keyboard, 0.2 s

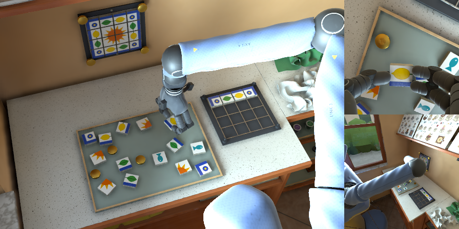R 17 1301 909, -1 100 0, 62 1 -78, 36, tips 0 -31 159, 15 27 160, -15 27 161. Base. Camera 1358, 1 81 59, 100 -1 0

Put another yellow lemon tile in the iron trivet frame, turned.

> d44 r3 w21 e4 x14
